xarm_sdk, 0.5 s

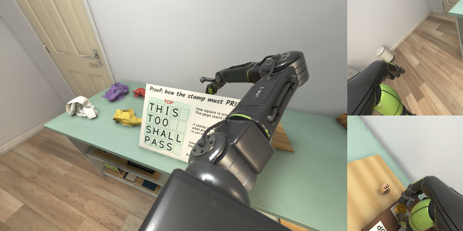R 196 -802 56, 0 0 -100, 50 -87 0, 17, tips 15 30 124, 24 62 126, 7 62 125, -10 40 64, -21 39 58. L 524 267 245, 0 0 -100, -100 0 0, 96, tips 15 12 123, 21 -106 124, 4 -106 125, -13 -107 122, -28 -104 102. Base. Head -60 40. Camera 62 -76 486, 38 -66 -65, -87 -50 0
right.set_servo_cartesian([195.7, -801.6, 56.2, -179.8, -0.1, 29.7])
right.set_gripper_position(147)
right.move_thumb(14.8, 30.3, 123.8)
right.move_index(24.1, 61.8, 125.6)
right.move_middle(6.6, 62.0, 124.8)
right.move_ring(-9.6, 39.9, 64.0)
right.move_little(-21.2, 38.8, 58.0)
left.set_servo_cartesian([524.1, 267.3, 245.2, 179.9, 0.0, -90.1])
left.set_gripper_position(850)
left.move_thumb(15.1, 12.0, 123.1)
left.move_index(21.1, -105.7, 124.2)
left.move_middle(4.0, -106.2, 125.3)
left.move_ring(-12.5, -106.9, 121.5)
left.move_little(-28.1, -104.4, 102.2)
base.move(0.0, 0.0, 0.0)
head.move(-60.3, 40.2)

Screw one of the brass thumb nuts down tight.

right.set_servo_cartesian([195.4, -801.7, 56.0, -179.8, 0.1, 16.6])
right.set_gripper_position(8)
right.move_thumb(17.3, 46.3, 119.3)
right.move_index(22.1, 51.8, 122.4)
right.move_middle(5.5, 55.1, 122.0)
right.move_ring(-9.5, 39.9, 58.3)
right.move_little(-20.0, 39.8, 54.3)
left.set_servo_cartesian([524.3, 267.5, 245.0, 179.9, -0.1, -90.0])
base.move(-0.2, -0.1, 0.0)
head.move(-60.1, 40.1)
